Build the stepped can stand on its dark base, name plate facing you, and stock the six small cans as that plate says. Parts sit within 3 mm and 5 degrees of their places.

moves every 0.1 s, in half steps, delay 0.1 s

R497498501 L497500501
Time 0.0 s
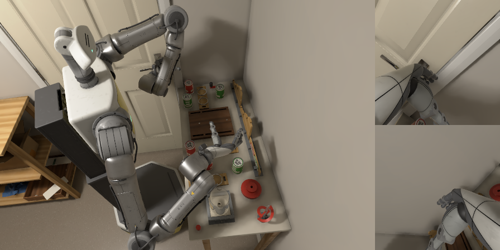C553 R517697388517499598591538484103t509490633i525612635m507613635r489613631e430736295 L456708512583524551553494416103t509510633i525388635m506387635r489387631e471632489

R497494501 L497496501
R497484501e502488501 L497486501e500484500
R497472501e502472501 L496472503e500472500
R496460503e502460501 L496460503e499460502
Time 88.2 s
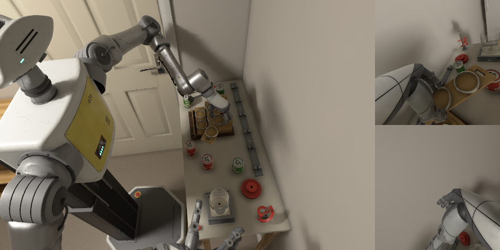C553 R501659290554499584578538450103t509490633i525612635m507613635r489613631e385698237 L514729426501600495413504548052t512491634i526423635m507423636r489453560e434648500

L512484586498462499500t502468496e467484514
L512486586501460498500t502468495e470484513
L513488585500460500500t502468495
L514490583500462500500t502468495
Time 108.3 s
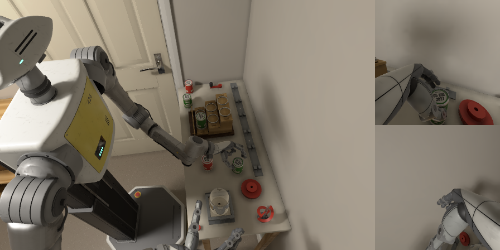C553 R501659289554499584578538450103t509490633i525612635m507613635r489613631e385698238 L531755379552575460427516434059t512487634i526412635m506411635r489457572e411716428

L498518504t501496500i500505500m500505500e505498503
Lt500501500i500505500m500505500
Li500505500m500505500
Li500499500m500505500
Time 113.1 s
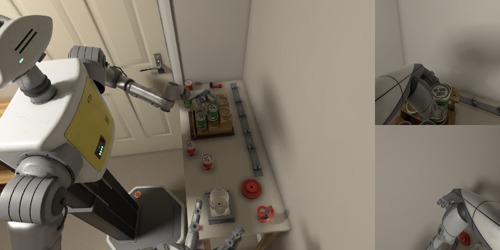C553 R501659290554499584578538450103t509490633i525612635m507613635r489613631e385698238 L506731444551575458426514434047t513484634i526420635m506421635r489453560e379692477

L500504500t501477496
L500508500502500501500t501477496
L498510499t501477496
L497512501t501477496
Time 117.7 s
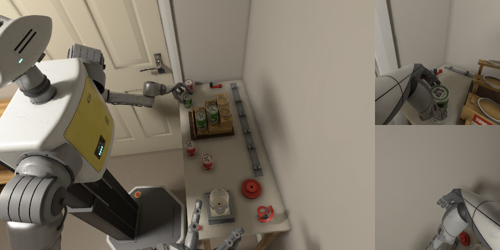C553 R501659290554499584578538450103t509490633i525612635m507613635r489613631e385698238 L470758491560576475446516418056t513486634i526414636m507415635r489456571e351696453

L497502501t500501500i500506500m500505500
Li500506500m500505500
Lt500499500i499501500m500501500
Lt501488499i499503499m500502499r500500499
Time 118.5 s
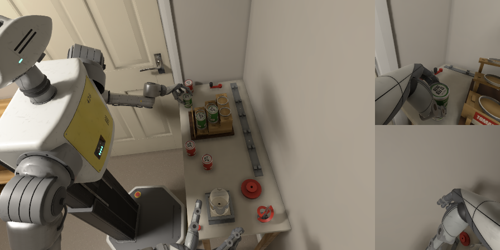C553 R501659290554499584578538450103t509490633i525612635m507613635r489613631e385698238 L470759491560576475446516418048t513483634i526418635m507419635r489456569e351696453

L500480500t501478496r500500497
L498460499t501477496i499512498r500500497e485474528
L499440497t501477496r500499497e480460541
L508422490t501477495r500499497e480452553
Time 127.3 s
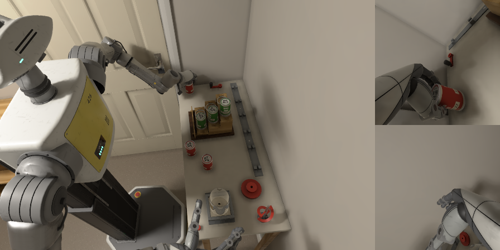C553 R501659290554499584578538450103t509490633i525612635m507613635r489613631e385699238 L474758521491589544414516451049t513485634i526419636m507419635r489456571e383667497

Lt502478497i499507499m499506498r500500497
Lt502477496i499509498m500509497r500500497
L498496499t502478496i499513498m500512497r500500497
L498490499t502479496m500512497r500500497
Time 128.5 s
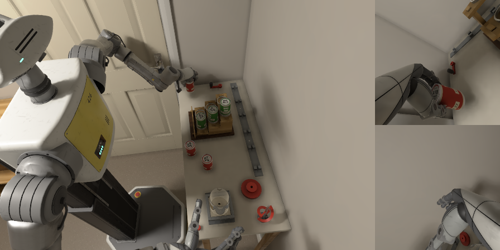C553 R501659290554499584578538450103t509490633i525612635m507613635r489613631e385699238 L476745511493589544412516455045t513481634i526419635m507420635r489455561e383660501

L524458394499512502500t502477495e526520494
L526464395500512500500t502477495e530530491
L526466395500514500500t502477495e535536487
L527466394499514502500t502477495e540542481
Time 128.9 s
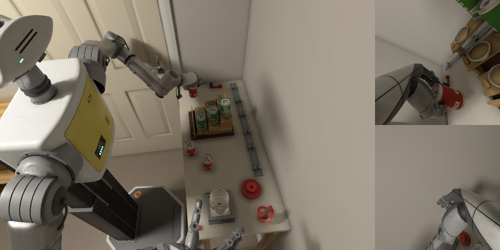C553 R501659290554499584578538450103t509490633i525612635m507613635r489613631e385699238 L482736490497589545408515463045t513481634i526419635m507420635r489454561e388664500

L524470394499512502500t502477495e543548476
L523482401499512502500t503477495e546552471
L521496413499512502500t503477495e541552468
L511520447t503477495e523540474
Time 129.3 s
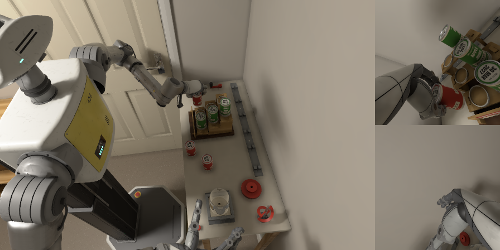C553 R501659290554499584578538450103t509490633i525612635m507613635r489613631e385698238 L488731466500589546405514473045t513481634i526419635m507420635r489454561e399676493

L503540479t503477495e506526481
L498546499t503477495e496516486
L496538503t503477495e496512491
L497524501t503477495
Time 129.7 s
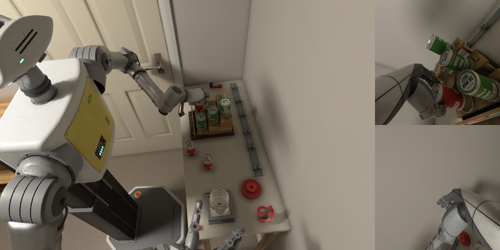C553 R501659290554499584578538450103t509490633i525612635m507613635r489613631e385698238 L489738461501589546404514475045t513481634i526419635m507420635r489454561e399680490

L498510499t503477495
L498502499
hold
hold
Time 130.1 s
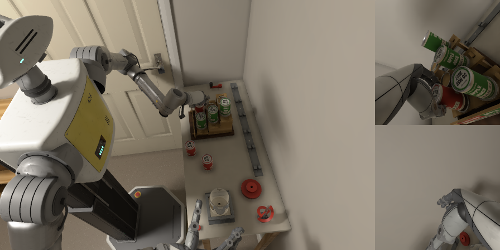C553 R501659290554499584578538450103t509490633i525612635m507613635r489613631e385698238 L489742461501589545404513475045t513481634i526419635m507420635r489454561e399682489

hold
L496500500497500496500
L493506501497500494500
L493510501
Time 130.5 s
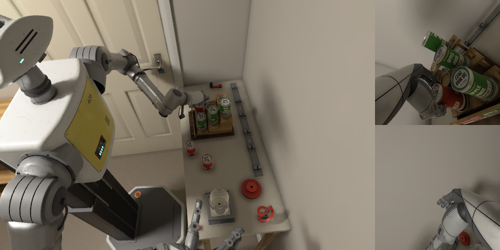C553 R501659290554499584578538450103t509490633i525612635m507613635r489613631e385698237 L489742462503590544404515475045t513481634i526419635m507420635r489454561e398682489

L496510500
L498512499
L498512499
L498508499
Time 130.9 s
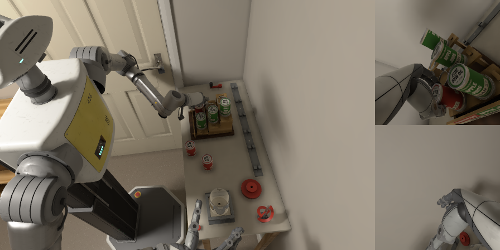C553 R501659290554499584578538450103t509490633i525612635m507613635r489613631e385698237 L488745462503590544404516475045t513481634i526419635m507420635r489454561e397682489

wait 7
Lt502487498i499507499m499506499
L498498499t500499500i500501500m500501500
Lt500501500i500499500m500499500
hold
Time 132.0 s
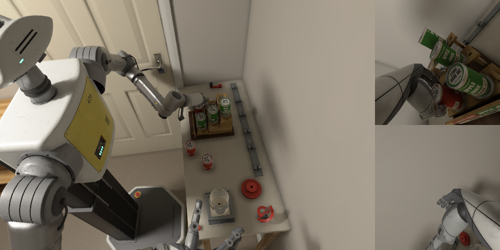C553 R501659290554499584578538450103t509490633i525612635m507613635r489613631e385698238 L488746462503590544404516475048t513483634i526418636m507419636r489454561e397683488

L498496499t500500499i500499500m500499500
Lt500501500i500499500m500499500
L498490499t499504500i500496500m500496500
L498480499t499507500i500492499m500491499r500502505
L497468501t499508500i499490500m500489500r500501506
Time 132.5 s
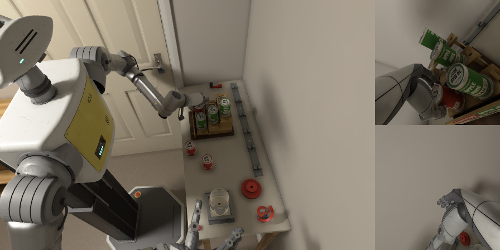C553 R501659290554499584578538450103t509490633i525612635m507613635r489613631e385698238 L489745461503590544404516475052t513485634i526416636m507416636r489454561e397683488

L496456498498500499500t499505500m500493500r500501506e504482514
L494444485490500497500r500501506e500478516
L490438469482500495500e493482512
L484452455474500493500e482492504
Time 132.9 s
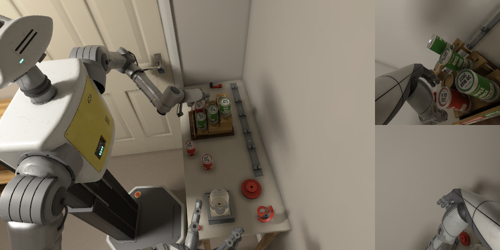C553 R501659290554499584578538450103t509490633i525612635m507613635r489613631e385698238 L488736460504591541405516475069t512492634i525406636m507406635r489456568e397679491

L480474445469498490500r500500501e472502496
L479490443467498489500r500500501
L481498444467500489500
L482504442466500488500
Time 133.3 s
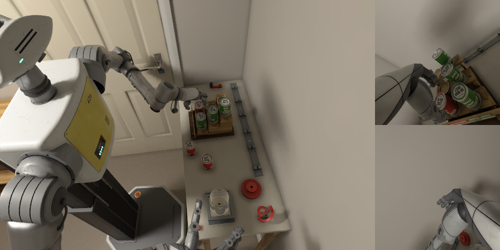C553 R501659290554499584578538450103t509490633i525612635m507613635r489613631e385698238 L485730449510597521406516470070t512492634i525406636m507406635r489457571e391679491

L480508441466500488500
L479510443466498488500e455518478
L479514443466500488500
L479516443467500486500
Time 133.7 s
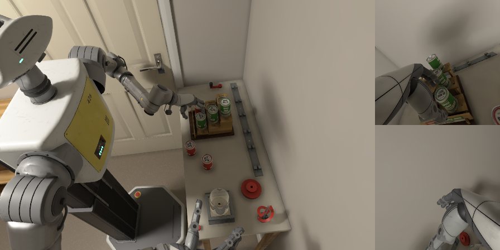C553 R501659290554499584578538450103t509490633i525612635m507613635r489613631e385698238 L482731435519598497408517466070t512492634i525406636m507406635r489457571e382683486

L481516444467500486500
L479520443467498486500
L479522443468498484500e441524449
L479526443468500484500e441524442
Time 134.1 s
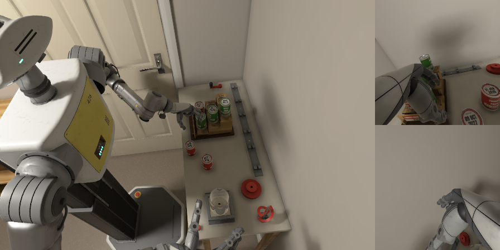C553 R501659290554499584578538450103t509490633i525612635m507613635r489613631e385698238 L478735422528593474409516461070t512492634i525406636m507406635r489457571e371688478

L481532444469500485500e438528429
L483542452473500487500e443530421
L485548462478500490500e450528420
L491540479488500493500e468518441
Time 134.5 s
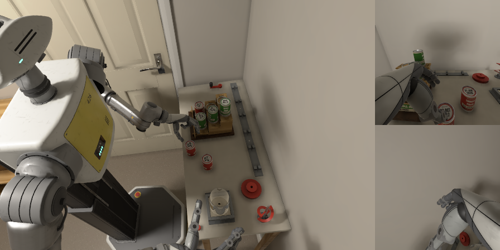C553 R501659290554499584578538450103t509490633i525612635m507613635r489613631e385698238 L475742410537582456411517457070t512492634i525406636m507406635r489457571e359694464

L497528494e487510470
L499516502e495504488
L498510504
hold
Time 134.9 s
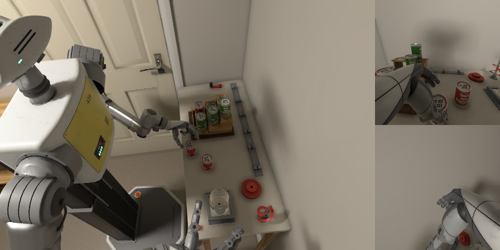C553 R501659289554499584578538450103t509490633i525612635m507613635r489613631e385698238 L474748407539578451412517456070t512492634i525406636m507406635r489457571e354697455

hold
hold
L501514503t501496500i500502500m500504500
L501530503499500502500t501495500i500504500m500505500
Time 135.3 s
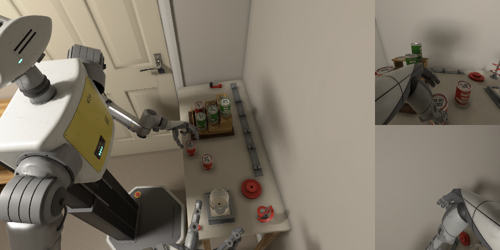C553 R501659290554499584578538450103t509490633i525612635m507613635r489613631e385698238 L474750407539578451412517456068t512491634i525406636m507407636r489457571e354697454

L501540503t501495500m500505500
L499540502t501495500i500504500m500505500
L499530502t501496500i500504500m500505500
L497518501t500501500i500505500m500505500
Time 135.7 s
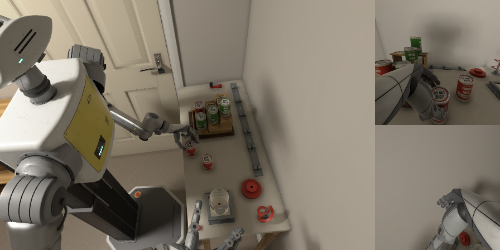C553 R501659289554499584578538450103t509490633i525612635m507613635r489613631e385698238 L474758407539578451412516456057t513486634i525412636m507414636r489457571e354700449

L497508501i500505500m500505500
Li500505500m500505500
L499500502i500505500m500505500
Li500506500m500501500
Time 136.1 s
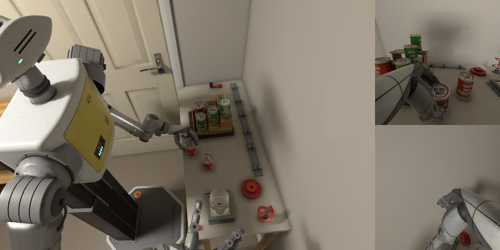C553 R501659289554499584578538450103t509490633i525612635m507613635r489613631e385698238 L474759407539578451412516456053t512487634i525417636m507419636r489457571e354700447

Li500506500m500499500
Lt500498500i500501500m500501500
Lt501490500i500504499m500506499r500500499
L499498502t501481498i499507498m500510497r500500497
